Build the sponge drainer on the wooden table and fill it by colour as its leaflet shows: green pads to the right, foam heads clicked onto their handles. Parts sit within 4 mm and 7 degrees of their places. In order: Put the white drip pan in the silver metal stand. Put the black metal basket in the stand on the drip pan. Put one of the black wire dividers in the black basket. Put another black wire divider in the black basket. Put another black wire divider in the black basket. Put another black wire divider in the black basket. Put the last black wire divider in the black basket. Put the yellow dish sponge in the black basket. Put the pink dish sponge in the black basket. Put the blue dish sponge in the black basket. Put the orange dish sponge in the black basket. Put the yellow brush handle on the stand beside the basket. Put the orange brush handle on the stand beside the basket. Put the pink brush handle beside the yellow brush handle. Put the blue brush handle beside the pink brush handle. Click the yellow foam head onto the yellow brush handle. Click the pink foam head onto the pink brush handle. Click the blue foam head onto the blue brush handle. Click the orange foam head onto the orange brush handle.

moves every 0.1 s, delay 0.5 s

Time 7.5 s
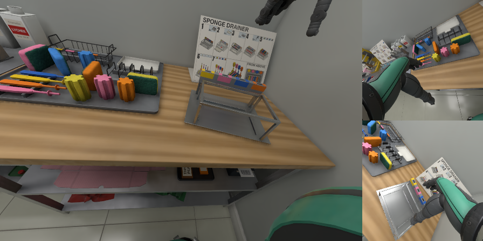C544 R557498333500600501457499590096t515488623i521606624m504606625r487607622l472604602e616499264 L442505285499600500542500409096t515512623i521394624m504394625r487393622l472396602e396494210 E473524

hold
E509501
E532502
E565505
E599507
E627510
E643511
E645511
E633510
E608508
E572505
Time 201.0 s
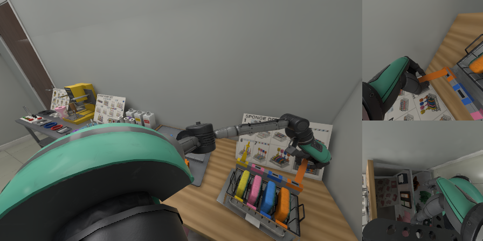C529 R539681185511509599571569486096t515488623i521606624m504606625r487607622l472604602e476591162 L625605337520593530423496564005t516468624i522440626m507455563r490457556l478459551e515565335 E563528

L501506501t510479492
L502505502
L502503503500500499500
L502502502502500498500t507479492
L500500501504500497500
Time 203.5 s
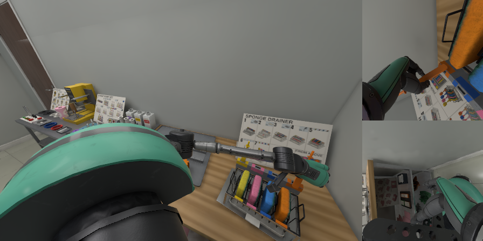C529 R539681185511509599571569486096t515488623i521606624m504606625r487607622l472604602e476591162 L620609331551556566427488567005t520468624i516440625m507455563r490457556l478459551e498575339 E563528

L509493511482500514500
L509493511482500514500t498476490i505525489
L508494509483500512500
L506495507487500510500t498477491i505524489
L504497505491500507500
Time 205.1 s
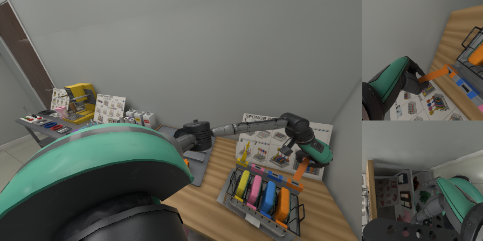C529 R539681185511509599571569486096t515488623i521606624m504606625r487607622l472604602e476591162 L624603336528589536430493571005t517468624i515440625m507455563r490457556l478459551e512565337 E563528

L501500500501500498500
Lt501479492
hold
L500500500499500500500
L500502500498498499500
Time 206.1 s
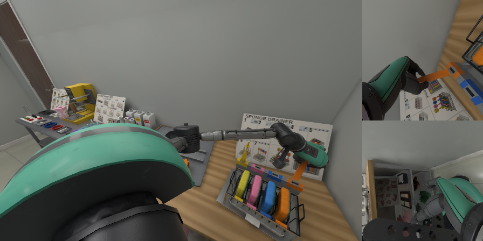C529 R539681185511509599571569486096t515488623i521606624m504606625r487607622l472604602e476591162 L625604337543580542426504567005t515468624i516440625m507455563r490457556l478459551e504569340 E563528

L502505502i502525488
L502505503t506476491
L502503503501500499500t506476491
L501501501502500498500
L499500499505500497500
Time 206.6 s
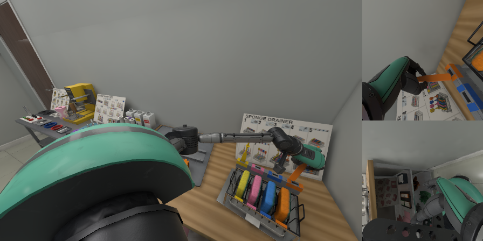C529 R539681185511509599571569486096t515488623i521606624m504606625r487607622l472604602e476591162 L625608337544580542422510562005t512467623i519440626m507455563r490457556l478459551e502571340 E563528

L497499497507500495500t503474490
L495499494509500493500
L494498492511500491500t502473489i505526488
L491499489515500489500
L490500487517500487500
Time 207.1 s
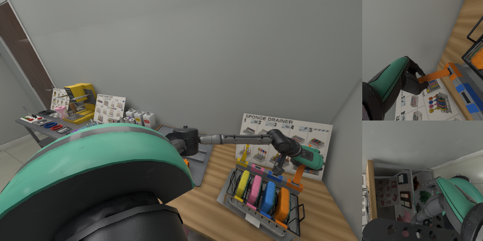C529 R539681185511509599571569486096t515488623i521606624m504606625r487607622l472604602e476591162 L626609338545578543422511562005t516468624i516441625m507455563r490457556l478459551e502572339 E563528

L491501487516500487500
L493502490513500490500
L495502493509500493500
L496502496506500495500
L498501498
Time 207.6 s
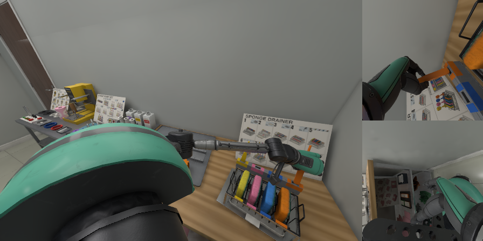C529 R539681185511509599571569486096t515488623i521606624m504606625r487607622l472604602e476591162 L623608335556561557424510564005t516468624i516441625m507455563r490457556l478459551e494579338 E563528

L499501499502500499500t502474490i504525489
hold
hold
hold
L498502498t502477491i502524489
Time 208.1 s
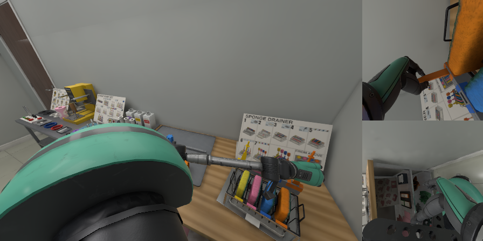C529 R539681185511509599571569486096t515488623i521606624m504606625r487607622l472604602e476591162 L620608331563542566425509566005t516468624i516441625m507455563r490457556l478459551e489587334 E563528

L497505496
L497508496497500502500t502478492i502523490
L499509498494501506500
L500512501491501509500
L501513501489501510500
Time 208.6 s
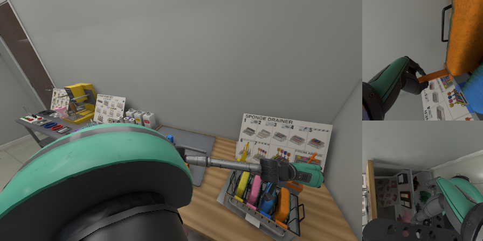C529 R539681185511509599571569486096t515488623i521606624m504606625r487607622l472604602e476591162 L620608331563541566425509566005t516468624i518440626m507455563r490457556l478459551e489587333 E563528

L501514501490501508500
L500511501493501505500
L500507500i504522491
hold
L500500499499500501500
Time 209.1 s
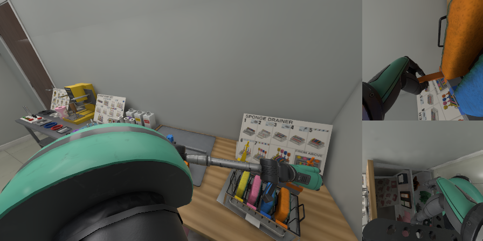C529 R539681185511509599571569486096t515488623i521606624m504606625r487607622l472604602e476591162 L619614330560552561425509566005t516468624i516440625m507455563r490457556l478459551e491584336 E563528

hold
hold
Lt503478492i502521491l500499500
Lt502489497i501511496
Lt501500500i501500500l500501500
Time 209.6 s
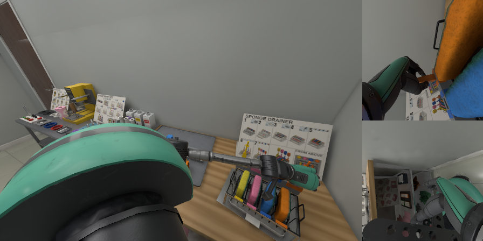C529 R539681185511509599571569486096t515488623i521606624m504606625r487607622l472604602e476591162 L619618330557560556425509566005t516468624i517440625m507455563r490457556l479459551e492582337 E563528

Lt500501500i501499500l500501500
Lt500501500i501499500
Lt500501500i500498500
Lt500502500i500498500
Lt500502500i500498500
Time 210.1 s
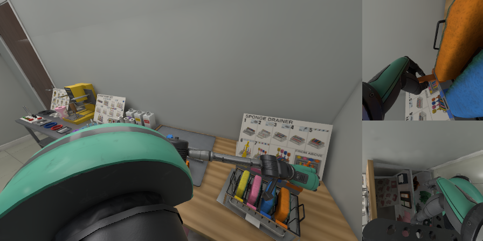C529 R539681185511509599571569486096t515488623i521606624m504606625r487607622l472604602e476591162 L619618330557560556425509566006t516469624i516440625m507455563r490457556l478458551e492582337 E563528

hold
L497497497i499498500m500501505r500502503l500500501
L492491492t500499500m500502507r500503504l501502505
L486480487m499502508r500502506l501501504
L482467483500501501500i499499500m499500503l501502504
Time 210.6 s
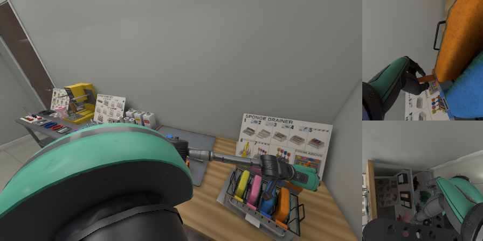C529 R539681185511509599571569486096t515488623i521606624m504606625r487607622l472604602e476591162 L619618330557561556425509566011t516472624i517437626m507455563r490457556l478459551e492582337 E563528

L471467490499503504500m500500502l500500505
L457479506498507510500m500500502r500500502
L445494521497509515500m500500502r500500502l500500502
L440502527496510517500m500500502r500500502l500500501
L439506527496510517500m500499502r500500502
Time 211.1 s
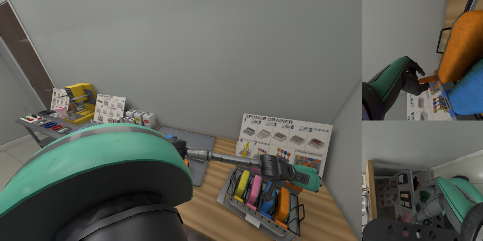C529 R539681185511509599571569486096t515488623i521606624m504606625r487607622l472604602e476591162 L615613326557561556425509566011t516472624i516434626m506457571r490460561l479460555e488580339 E563528

L440507526497511517500
L440507526497511517500
L440508526496510517500
L440508526496510517500
L440507526497510517500
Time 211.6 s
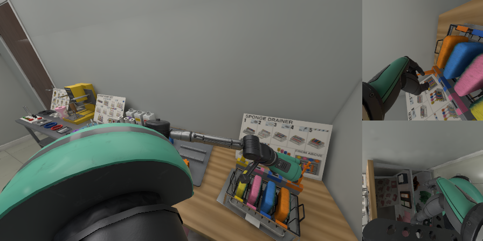C529 R539681185511509599571569486096t515488623i521606624m504606625r487607622l472604602e476591162 L591607331550573546434497575011t516472624i515434626m506457573r490460565l478461559e469560348 E563528

L440507527497510517500
L440508526497510517500
L440508526496510517500
L440508526497510517500
L440509526497510517500
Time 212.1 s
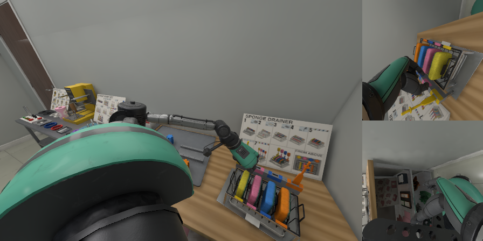C529 R539681185511509599571569486096t515488623i521606624m504606625r487607622l472604602e476591162 L560611343535587535451485586012t516472624i515434626m506457574r490460566l478461560e451545346 E563528

L440509525497510518500
L440509525497510518500
L439509526497510517500
L439509526497510517500
L439510525497510517500
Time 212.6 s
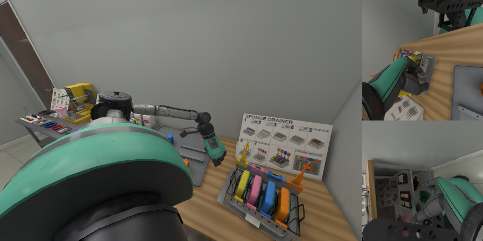C529 R539681185511509599571569486096t515488623i521606624m504606625r487607622l472604602e476591162 L529616356515595526473478594012t516472624i515434626m506457574r490460566l478461560e444537343 E563528

L439510525498510517500
L439510525498510517500
L439509525498510517500
L439509524497511518500
L439509524497511518500
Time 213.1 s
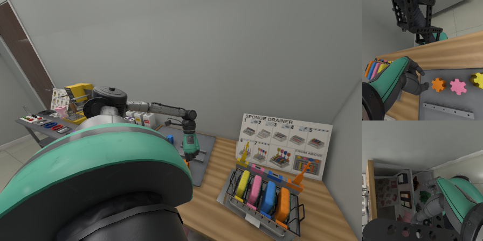C529 R539681185511509599571569486096t515488623i521606624m504606625r487607622l472604602e476591162 L498621368491597521496479598012t516472624i515434626m506457574r490460566l478461560e442534342 E563528

L438510524498510517500
L438511524498510517500
L438513524498511517500
L445520521498510516500
L456531518499509514500
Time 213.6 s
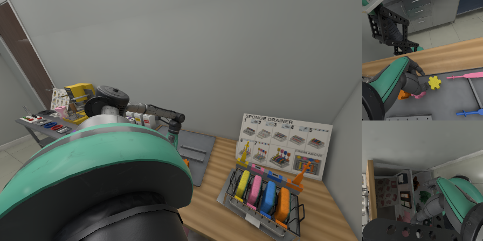C529 R539681185511509599571569486096t515488623i521606624m504606625r487607622l472604602e476591162 L467625380468592520519486597012t516472624i515434626m506457574r490460566l478461560e443536343 E563528

L471537511500507511500
L485534505501505506500
L494523502502503503500
hold
L500503500
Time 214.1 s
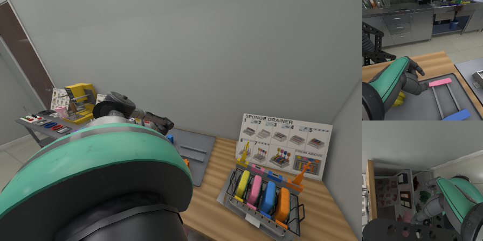C529 R539681185511509599571569486096t515488623i521606624m504606625r487607622l472604602e476591162 L437633391448582524538498593012t516472624i515434626m506457574r490460566l478461560e447545345 E563528

hold
hold
L499501501
L498504501499499500500
L499512500
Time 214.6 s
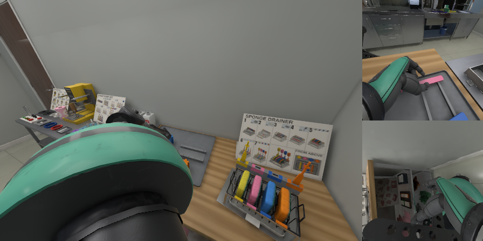C529 R539681185511509599571569486096t515488623i521606624m504606625r487607622l472604602e476591162 L431644393443577528543500590012t516472624i515434626m506457574r490460566l478461560e451554345 E563528

L500519500
L500516500
L500510500
L500505500
L500503500
hold
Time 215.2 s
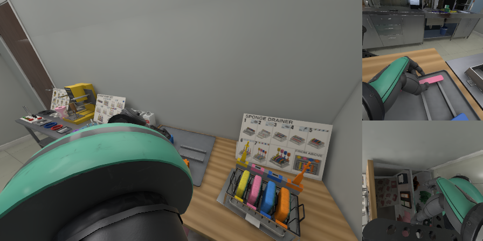C529 R539681185511509599571569486096t515488623i521606624m504606625r487607622l472604602e476591162 L431648394442577527543501591012t516472624i515434626m506457574r490460566l478461560e453559345 E563528

L501501500
hold
hold
L500499500
hold
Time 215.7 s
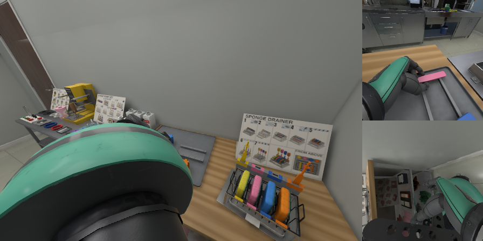C529 R539681185511509599571569486096t515488623i521606624m504606625r487607622l472604602e476591162 L431652394442577527543501590012t516472624i515434626m506457574r490460566l478461560e454562345 E563528

hold
L500499500
hold
L500499500
hold
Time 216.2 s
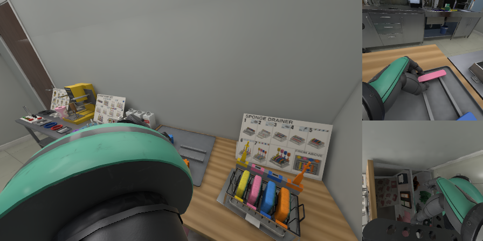C529 R539681185511509599571569486096t515488623i521606624m504606625r487607622l472604602e476591162 L431652394442577527543501590011t516472624i515434626m506457574r490460566l478461560e454562344 E563528

hold
Lt499495500i500506500
hold
Li501506500
Lt501494498i501508497
Lt502480493i503521492m500500497r500500498l501500498
Lt504469487i506530486r500500497
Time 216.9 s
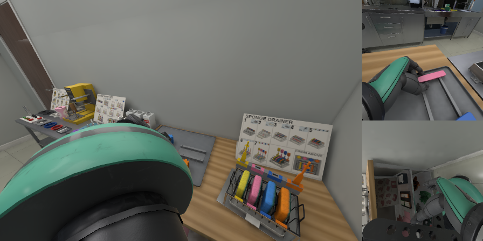C529 R539681185511509599571569486096t515488623i521606624m504606625r487607622l472604602e476591162 L431652394442577527543501590011t516472624i515434626m506457574r490460566l478461560e454562344 E563528

L500496500t503472489i505525489m500500497r500500497l501500497
L500491500t502483493i502511495m500500497r500500497
L500480500t502485494i501509497m500500497r500500497l501500498
L499467500t502486495i501508497m500500497r500500497l501500498
L503454499500499499500t501490496m500500497r500500497l500500498
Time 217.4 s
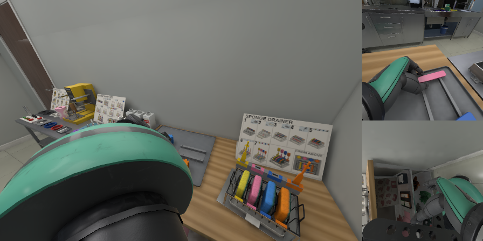C529 R539681185511509599571569486096t515488623i521606624m504606625r487607622l472604602e476591162 L431652394442577527543501590000t515463623i517447623m506456572r490460565l479461559e454562344 E563528

L511444498500496497500t501492498i501507498m500500497l500500498
L526445495501492494500t502494499i501505499r500499497l500500498
L544456491501489491500t501496499i500502499m500499498l500499498
L558469488502487489500t501497499i500500499
L565476488502486488500t501499500i500498500r499498499l500499499
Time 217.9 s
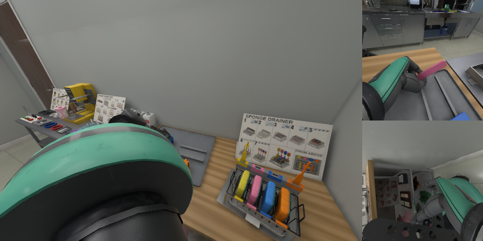C529 R539681185511509599571569486096t515488623i521606624m504606625r487607622l472604602e476591162 L431642394443577527543500590000t515459622i517449623m507456566r490460560l479461555e449550345 E563528

L566478488503486487500t501501501i500498501m500500502r499498500l500499500
L566478487503486487500t501502501i500497501m500501503r500499502l500500501
L566478486503486487500i499497501m500501504r500500503l500500502
L566478486502486488500t500502500m500501504r500501504l501501503
L565479487502486488500m500500504l501501503
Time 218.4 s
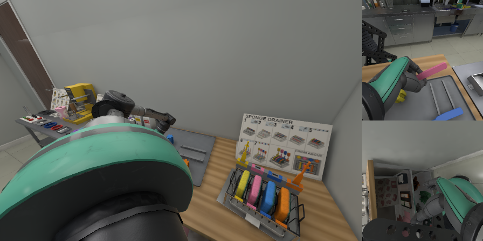C529 R539681185511509599571569486096t515488623i521606624m504606625r487607622l472604602e476591163 L450620390450584521528493596000t515460623i517448623m507455563r490459557l479460552e445539344 E563528

L565479487502486487500t500502500i500499500r500501503
L565479487503486487500m500500502l500500502
L565478486503486487500m500500502r500500502
L565478485503486487500t500498500i500502500r500500501l500500501
L565478486503486487500t501494499i501506499m500500499r500500499l500500499e517508505
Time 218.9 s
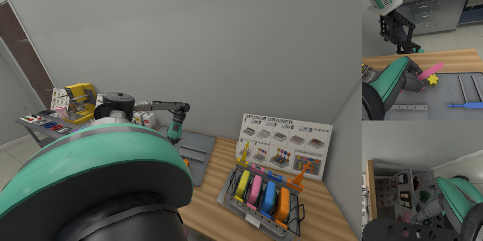C529 R539681185511509599571569486096t515488623i521606624m504606625r487607622l472604602e476591163 L483609383464592515502485599000t515462624i516444625m507456568r490459560l479460555e449542345 E563528

L565478486503486487500t501493498i501506498m500500497r500500497l500500498e519506505
L565478486503486487500t500496499i501506499
L565479486503486487500t500499500i500503500m500500497r500499497l501499498
L565479486503486487500t500501500i500501500r500499499
L565479486503486487500i500499500m499500500l501500500
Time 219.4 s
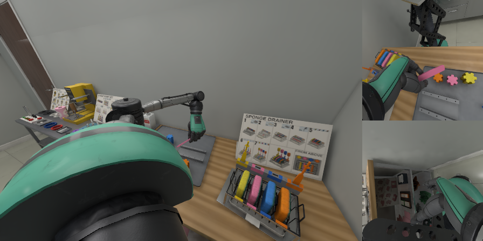C529 R539681185511509599571569486096t515488623i521606624m504606625r487607622l472604602e476591162 L516598376481597514475482595000t515463624i516443625m507456571r490459563l478460557e456547348 E563528

L565479485503487487500m500500502r500501502l500501501
L565479485504487487500t499502500i499496500m500500503l500501502
L565479485504486487500r500501502
L565480485503486486500m500500502r500500502l500500502
L566482485503486486500t500501501i500498501e534502497
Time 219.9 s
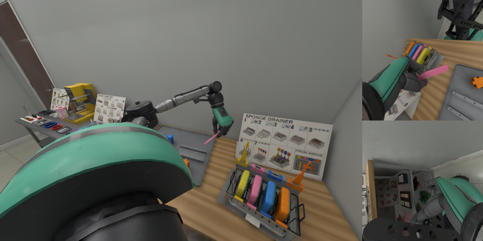C529 R539681185511509599571569486096t515488623i521606624m504606625r487607622l472604602e476591162 L549587369498599516450485585000t516462623i517447625m507456567r490458560l479459554e468551350 E563528

L557499487503488488500t501497500i501503500
L541528490503492492500t501492498i501507498m500500498r500499498l500499498
L522552495502495495500t501493498i501509498m500500497r500500497l501499498
L508562498t500497499i500504499m500500497r500500497l501499498
L501556500t499506501i499493501m500501504r500501505l501502503
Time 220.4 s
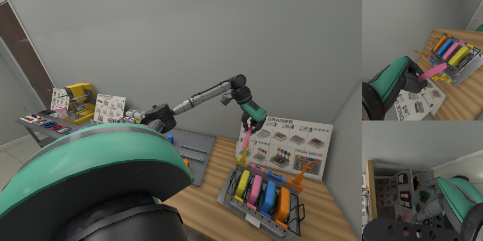C529 R539681185511509599571569486096t515488623i521606624m504606625r487607622l472604602e476591162 L581577362514596522429494570000t515464623i516443625m507456571r490459563l478460557e485554349 E563528

L499543500i499493501m500502505l500501504
L500526500l500501504
Lt500502501m499500502
L500503500
Lm500499501
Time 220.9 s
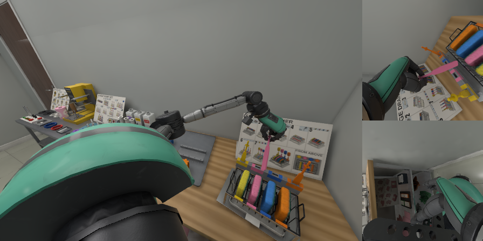C529 R539681185511509599571569486096t515488623i521606624m504606625r487607622l472604602e476591162 L596595358520594527421499562000t515460623i517447624m507456568r490459560l479459555e488562347 E563528

hold
hold
Lt500496500i500502500
Lt500494500i500504500
Lt500494500i500505500
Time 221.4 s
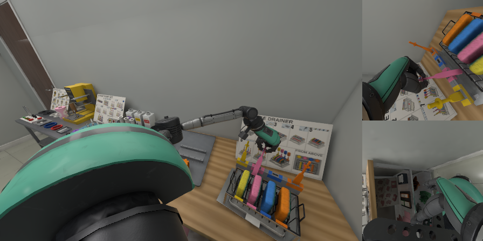C529 R539681185511509599571569486096t515488623i521606624m504606625r487607622l472604602e476591162 L596604358521594527421500562002t515466625i516441625m506457574r490460566l479461560e487564346 E563528

Lt500494500i501505500
Li501505500
Lt501494498i501505498
Lt501492497i501507497m500500498r500500498l500500498
Lt501491497i501507497m500500497r500500497
Li501508497m500500497l501500497
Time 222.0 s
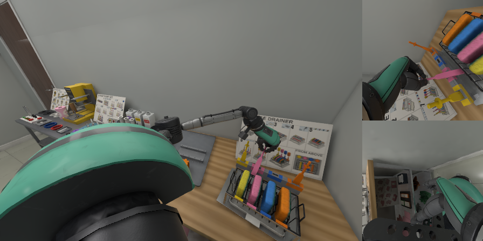C529 R539681185511509599571569486096t515488623i521606624m504606625r487607622l472604602e476591162 L596604358521594527421500562000t515460625i516445626m506457574r490460566l479461560e487564346 E563528

Lt501490497i502510497m500500497r500500497
Lt500492498i501508498m500500497r500500497l501499497
Lt501492497m500500497r500500497
Li501508497m500500497
Lt501490496i502510496m500500497r500499498l500499498
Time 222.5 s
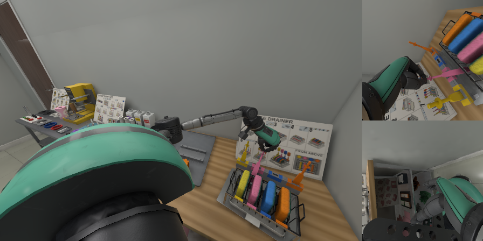C529 R539681185511509599571569486096t515488623i521606624m504606625r487607622l472604602e476591162 L596604358521594527421500562000t515457624i516447625m507457571r490460563l479461557e487564346 E563528

Lt501489496i502510496m500500497r500499498
Lr499499497l500500498
L501500500m500499498l500499498
Lm500499498
Lt501491497i501509497r500499499l500499499
L500500500t501492498i501508498m500499500
Li501508497m500500502r500499501l500501501
Lt501491497i501509497
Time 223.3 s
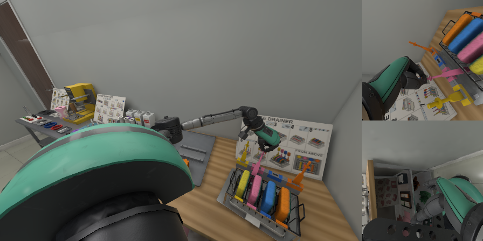C529 R539681185511509599571569486096t515488623i521606624m504606625r487607622l472604602e476591162 L596604358521594527421500562000t515457624i517447626m507456565r490459558l479459552e487564346 E563528

L499499500t501493497i501507497
L499496499t501503499i500497499m500501504r500500502l501501502
L498492498t501515500i499487500m500501507r500502506l501501506
L498491497t501519500i499483500m500502505r500501504l501502506
L497496495t500515500m500501504l500500503
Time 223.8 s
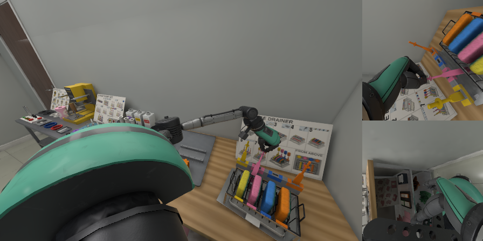C529 R539681185511509599571569486096t515488623i521606624m504606625r487607622l472604602e476591162 L596604358521594527421500562000t514457625i516447626m507455565r490458558l478459552e487564346 E563528

L495506493500501501500m500500502r500500502l500500502
L494514493
L493517492500501501500m500499502r500500502
L493518492501501501500r500500502e493499501
L493517492501501502500e493500500
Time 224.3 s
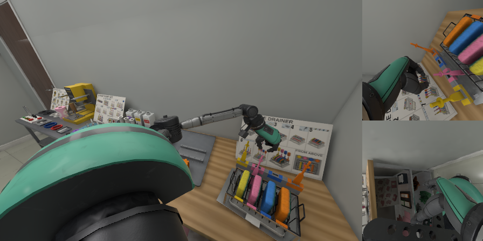C529 R539681185511509599571569486096t515488623i521606624m504606625r487607622l472604602e476591162 L595602357521594527421500562014t515474624i516432625m507457572r490459563l479461558e486564347 E563528

L493517493r500501501
L493518492500501501500
L493517493500501501500
L493517493500501502500
L495512495
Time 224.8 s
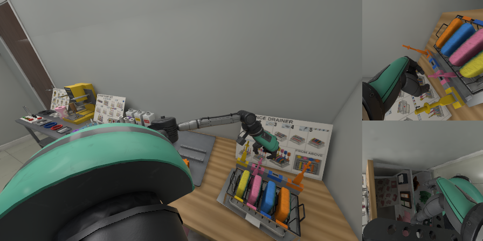C529 R539681185511509599571569486096t515488623i521606624m504606625r487607622l472604602e476591162 L592610353520594528422497563018t515477624i515430625m507457574r490459566l479461559e483564347 E563528

L497507496
L499501499
hold
hold
hold
